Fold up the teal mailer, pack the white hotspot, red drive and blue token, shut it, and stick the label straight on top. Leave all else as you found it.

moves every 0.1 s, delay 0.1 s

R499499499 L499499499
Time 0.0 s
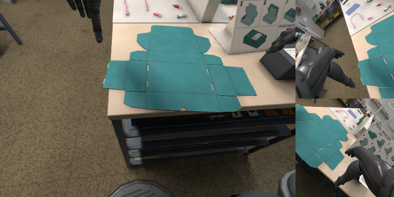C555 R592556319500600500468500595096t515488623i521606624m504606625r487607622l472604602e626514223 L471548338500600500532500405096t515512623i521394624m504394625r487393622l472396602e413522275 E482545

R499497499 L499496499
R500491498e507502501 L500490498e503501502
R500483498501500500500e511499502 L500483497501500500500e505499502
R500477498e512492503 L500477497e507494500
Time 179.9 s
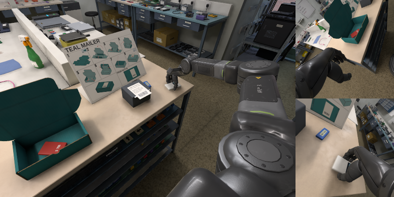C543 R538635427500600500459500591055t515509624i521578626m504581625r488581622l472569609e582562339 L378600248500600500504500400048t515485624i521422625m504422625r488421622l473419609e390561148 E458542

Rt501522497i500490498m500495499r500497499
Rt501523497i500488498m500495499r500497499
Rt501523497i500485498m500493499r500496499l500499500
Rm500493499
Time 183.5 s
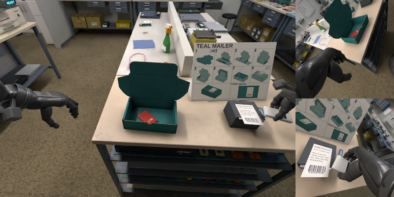C543 R623609348500600500546500589051t516513624i521578626m504579625r487580621l472574609e636556252 L428600329500600500433500426048t515485624i521422625m504422625r488421622l473419609e365561250 E503542

R441498507500505500500
R442498507500505501500
R442498507500504501500e483499539
R443499507500504500500e481499539
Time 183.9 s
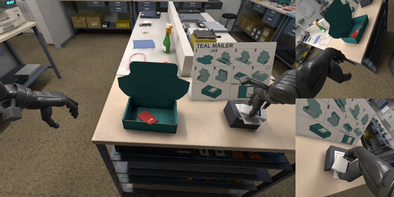C543 R600609351500600500552500586051t515513624i521578626m504579625r488580622l472574609e631557265 L428600329500600500433500426048t515485624i521422625m504422625r488421622l473419609e365561250 E503542

R442498507499504500500e476499543
R442499507499504500500e472501543
R442499507500504500500e468502543
R442497507500504500500e464500542
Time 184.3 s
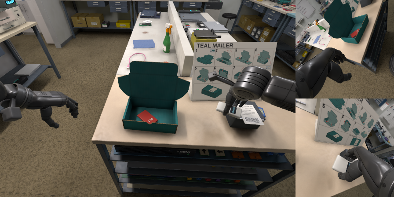C543 R576609353500600500557500582051t515513624i521578626m504579625r488580622l472574609e620557282 L428600329500600500433500426048t515485624i521422625m504422625r488421622l473419609e365561250 E503542

R443500506500504500500e463501539
R442498506500505501500e458501538
R444498506500505500500e455502535
R443497506500504500500t501522496r500497500e450502533
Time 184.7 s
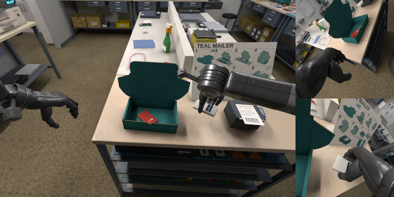C544 R553608356500600500562500579051t515513624i521578626m504579625r488580622l472574609e603557298 L428600329500600500433500426048t515485624i521422625m504422625r488421622l473419609e365561250 E503542

R443498506500504500500e449501529
R444499506500504501500e447501525
R444498506500504501500e446501521
R444498506501504500500e441501518
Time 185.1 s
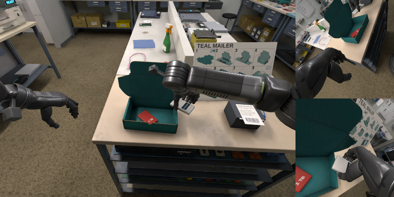C543 R529608359500600500566500575051t515513624i521578626m504579625r488580622l472574609e582558308 L428600329500600500433500426048t515485624i521422625m504422625r488421622l473419609e366561250 E503542

R444499506501505500500e439501514
R445500506501504500500e440501509
R452510505500504501500e447506504
R463519503t502523496i499486497
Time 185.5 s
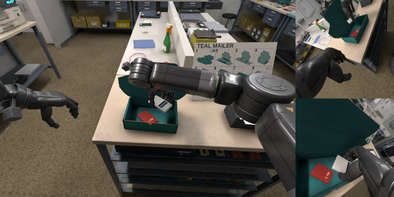C544 R507608361500600500571500571051t515513624i521578626m504579625r488580622l472574609e559558312 L428600329500600500433500426048t515485624i521422625m504422625r488421622l473419609e366561250 E503542

R480517501
R494506500501500500500
hold
hold
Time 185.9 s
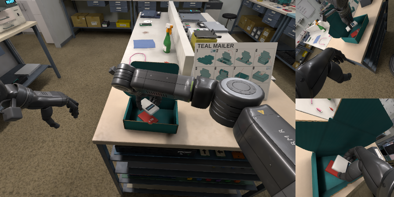C544 R499614362500600500572500569051t515513624i521578625m504579625r488580622l472574609e553561311 L429600329500600500433500426048t515485624i521422625m504422625r488421622l473419609e366561250 E503542

hold
hold
hold
R502498498
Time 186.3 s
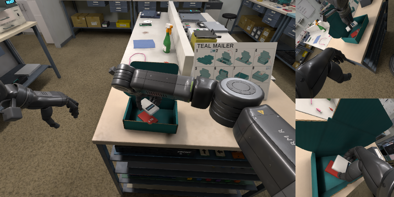C544 R499614362500600500572500569051t516513624i521578625m504579625r488580622l472574609e553561312 L428600329500600500433500426048t515485624i521422625m504422625r488421622l473419609e366561250 E503542

hold
R502498498500501500500
hold
hold
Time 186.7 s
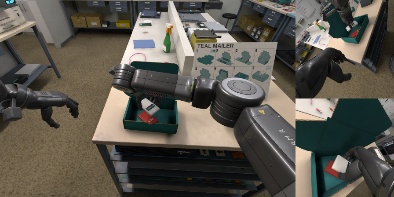C544 R499613362500600500573500569051t516513624i521578625m504579625r488580622l472574609e553561312 L428600329500600500433500426048t515485624i521422625m504422625r488421622l473419609e366561250 E503542

R501499499
R502505499
R502519499
R502530499
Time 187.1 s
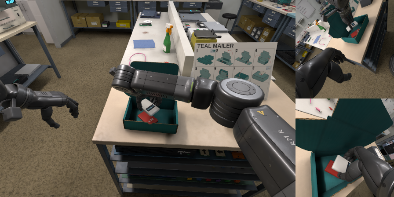C543 R499616362500600500573500569051t516513624i521578625m504579625r488580622l472574609e553563311 L428600329500600500433500426048t515485624i521422625m504422625r488421622l473419609e366561250 E503542

R501534499
R501529499
R501523498
R501514498
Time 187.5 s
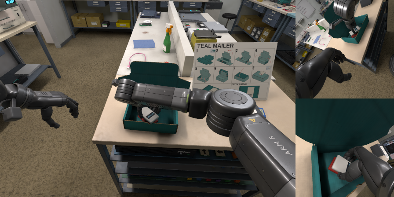C544 R500629362500600500573500569051t516513624i521578625m504579625r488580622l472574609e552570310 L428600329500600500433500426048t515485624i521422625m504422625r488421622l473419609e366561250 E503542

R501506499
hold
R501499499
hold
Rt500519498i500489499m501495499r500498500
Rt500507500i500496500m500498500r500499500
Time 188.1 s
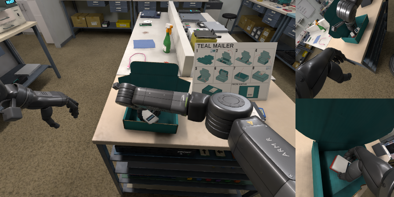C544 R499631362500600500573500569051t516513624i521578625m504579625r488580622l472574609e552571310 L428600329500600500433500426048t515485624i521422625m504422625r488421622l473419609e366561250 E503542

Rt500499500i500501500m500501500r500501500
Rt500499500i500501500r500501500l500502500
Rt500499500i500502500m500502500r500502500l500503500
Rt500498500i500502500m500503500r500503500l500504500
Rt500496500i500505500m500505500r500505500l500506500
Ri500506500m500505500r500505500l500512500
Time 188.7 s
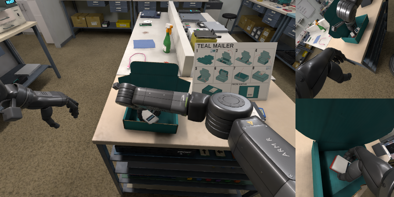C544 R500631362500600500573500569057t515510625i521581625m504582625r488582622l472578609e552571310 L428600329500600500433500426048t515485624i521422625m504422625r488421622l473419609e366561250 E503542

hold
hold
R501498499
R501490499t500501500l501500500e498492502
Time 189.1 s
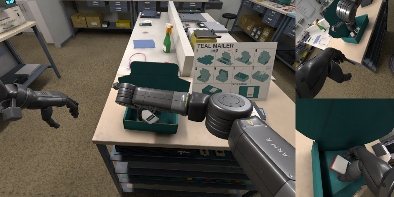C544 R500631362500600500573500569065t515506625i521586626m504586625r488586622l472589609e552571310 L428600329500600500433500426048t515485624i521422625m504422625r488421622l473419609e366561250 E503542

R501480499
R501469499
R501463499
R501457499
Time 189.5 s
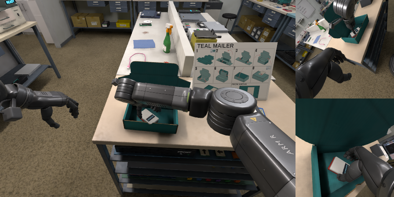C544 R500622362500600500573500569064t515507625i521586626m504586625r488586622l473589609e553565311 L428600329500600500433500426048t515485624i521422625m504422625r488421622l473419609e366561250 E503542

R500458498e500477502
R501471499e500483501
R501488499
hold
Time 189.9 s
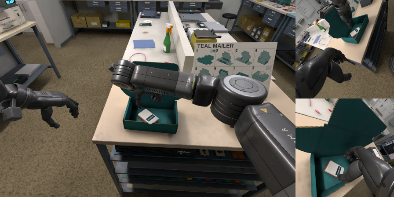C543 R500609362500600500573500569064t515507625i521586626m504586625r488586622l473589609e554559312 L428600329500600500433500426048t515485624i521422625m504422625r488421622l473419609e366561250 E503542

hold
E499500
E484500
E455500
E421500
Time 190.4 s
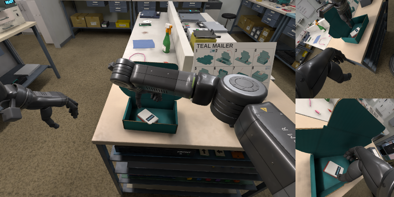C543 R492609361500600500569500573064t515507625i521586626m504586625r488586622l473589609e549559315 L423600325500600500437500422048t515485624i521422625m504422625r488421622l473419609e365561242 E500542

E396500
E387500
E399500
E429500
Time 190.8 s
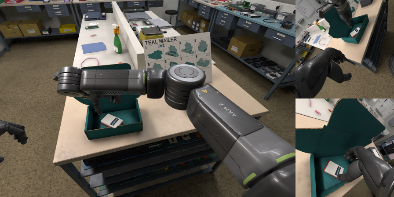C543 R443609348500600500536500593064t515507625i521586626m504586625r488586622l473589609e513559326 L393600288500600500471500404048t515485624i521422625m504422625r488421622l473419609e370561190 E478542

hold
hold
hold
hold
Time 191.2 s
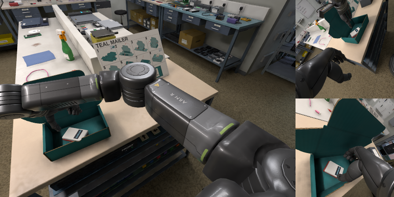C543 R422609335500600500519500598064t515507625i521586626m504586625r488586622l473589609e495559327 L383600267500600500489500401048t515485624i521422625m504422625r488421622l473419609e379561167 E467542

hold
hold
R524499503500498500500t500498500i500502500m500502500r500502500l500501500e520494515
R546500507500496500500t500493500i500507500m500507500r500507500l500506498e541489528
R559500514500495500500e555488533
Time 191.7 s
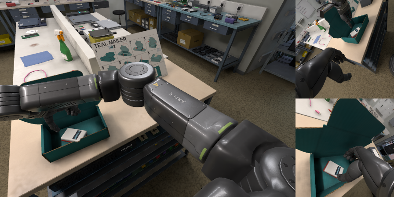C543 R427609336500600500516499599066t515507625i521587626m504587625r488587622l473589609e503557333 L384600267500600500489500401048t515485624i521422625m504422625r488421622l473419609e380561166 E467542

R558500518500495500500e554483527
R553501525499495500500e554486522
R549500531499494500500e556490518
R546500535500494500500e554495513
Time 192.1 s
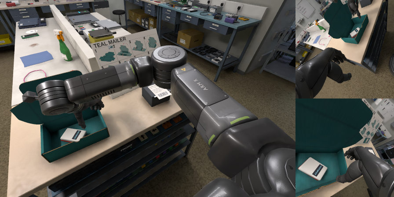C543 R448610344500600500509500600077t515501625i521593626m504593625r488593622l473594607e524552342 L383600267500600500489500401048t515485624i521422625m504422625r488421622l473419609e379561166 E467542

R544500538500494499500
R542500540500495500500
R542501541500495500500
R542501541500494500500
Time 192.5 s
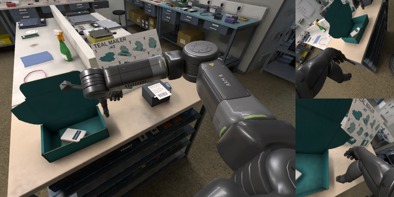C543 R465610360500600500501500600078t515500625i521593626m504593625r488593622l473594607e546552345 L383600267500600500489500401048t515485624i521422625m504422625r488421622l473419609e379561166 E467542

R541500541500494500500
R542500541500495500500
R542500541500495500500
R541501541500494500500
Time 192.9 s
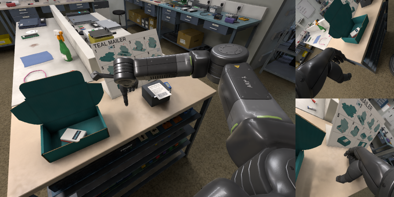C543 R482611377500600500493500600078t515500625i521593626m504593625r488593622l473595607e564553343 L383600267500600500489500401048t515485624i521422625m504422625r488421622l473419609e379561166 E467542

R541501541501494500500
R542500541501495500500e530499490
R542500541500495500500e524499491
R540500540500494500500e521500491
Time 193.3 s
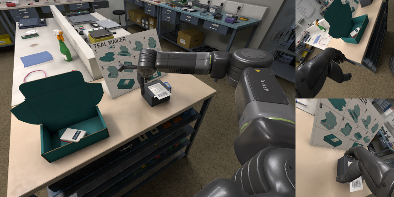C543 R498611394500600500485500599078t515500625i521593626m504593625r488593622l473595607e576553339 L383600267500600500489500401048t515485624i521422625m504422625r488421622l473419609e379561166 E467542

R541500541501494500500e516501493
R541501541501494500500e511502495
R541501541500495500500e508503496
R540500540500495501500e502502499
